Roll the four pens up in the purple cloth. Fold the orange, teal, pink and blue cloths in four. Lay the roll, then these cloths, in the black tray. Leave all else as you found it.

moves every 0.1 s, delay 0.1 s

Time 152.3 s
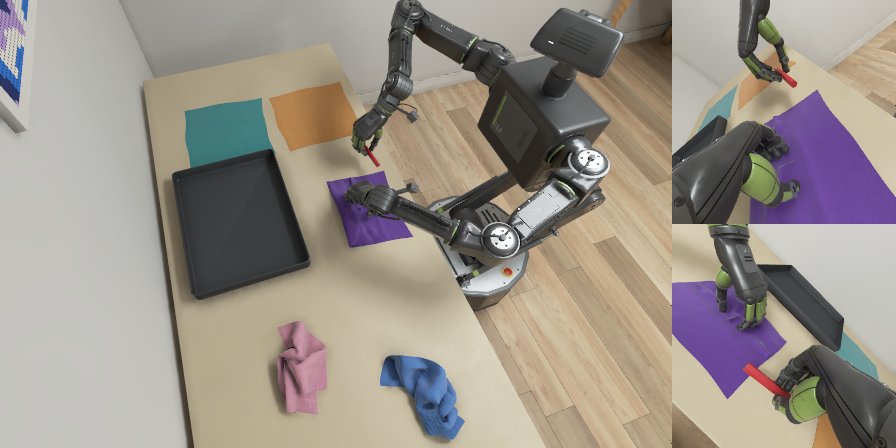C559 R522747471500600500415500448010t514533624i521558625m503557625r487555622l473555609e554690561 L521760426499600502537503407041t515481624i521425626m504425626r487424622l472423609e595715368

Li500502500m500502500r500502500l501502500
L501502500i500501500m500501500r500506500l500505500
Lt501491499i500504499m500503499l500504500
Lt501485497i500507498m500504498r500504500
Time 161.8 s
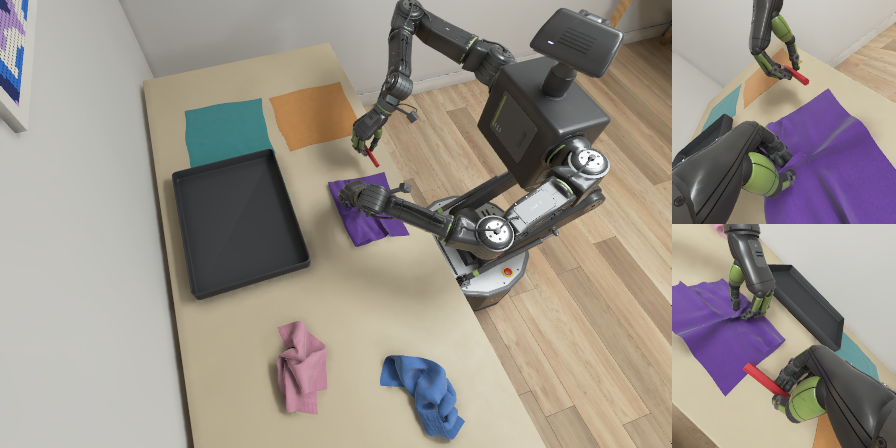C559 R522747471500600500415500448010t515533624i521558625m504557625r487555622l473555609e554690561 L516758424499600503537503407010t515466624i521441626m504441625r488441622l473438609e592714372

Lt500496500i500506500m500505500r500506499l500505500
Lt500495500i500506500m500505500r500506499l500505500
Lt500495500i500506499m500505500r500506500l500505500
Lt500495500i500507498m500505500l500505500
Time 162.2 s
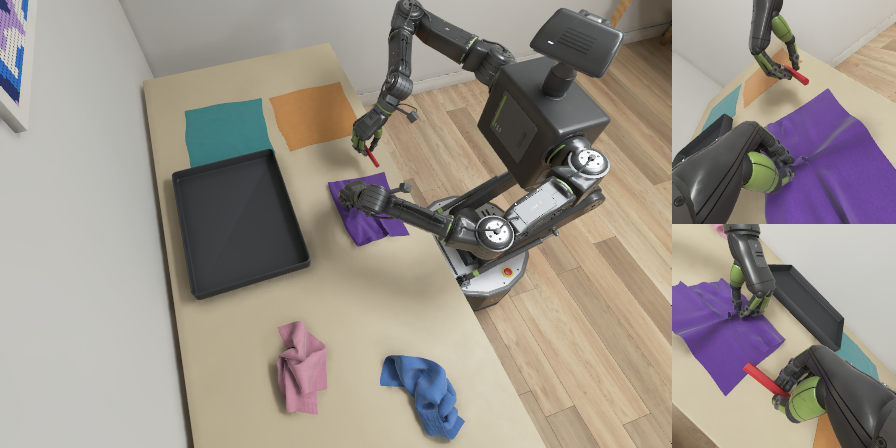C559 R522747471500600500415500448010t515533624i521558625m504557625r487555622l473555609e554690561 L516758424499600503537503407000t515462625i521447626m504447625r487449621l472444609e592714372

Lt500493500m500505500r500504500l500505500
Li500504499m500503499l500504500
Lt501491497i499505498
Lt501487495i499508497m500504497
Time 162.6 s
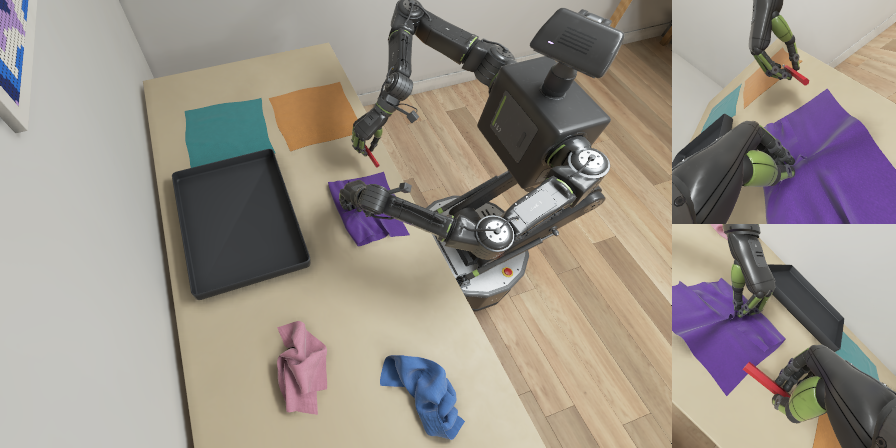C559 R522747471500600500415500448010t515533624i521558625m504557625r487555622l473555609e554690561 L516758424499600503537503407000t515461626i522448626m504450626r487453622l472450609e592714372

Lt501486496i499510497m500506498
Li499509497
hold
hold
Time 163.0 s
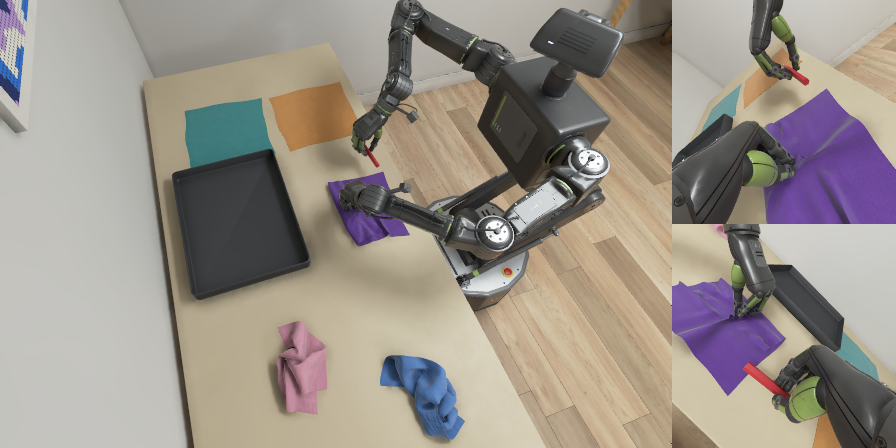C559 R522747471500600500415500448010t515533624i521558625m504557625r487555622l473555609e554690561 L516758424499600503537503407000t515461626i522449626m504452626r487453622l472451609e592714372

hold
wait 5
L503497500m501504498
L504495500t500492497i499503499m500498499r500495501l499496500
Lt500503499i499493500m500488500r500490500l499490501
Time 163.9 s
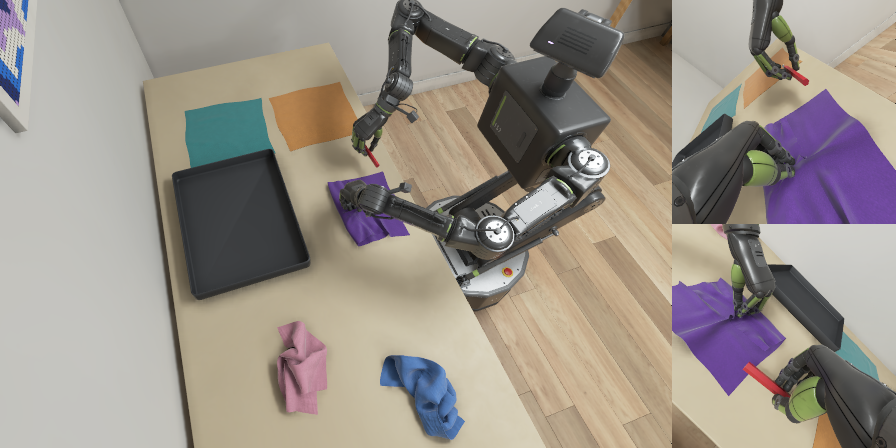C559 R522747471500600500415500448010t515533624i521558625m504557625r487555622l473555609e554690561 L516757424499600503537503407000t515461626i522448626m504451626r487453622l472451609e593714371

L502498500t500511498i499488500m500485499r500479502l499484500
L502499500t500513499i499485500r500485500l500487500
Lt500511499i500489499m500491500r500490499l501493499
Lt500505500i500495499m500496500l501495500
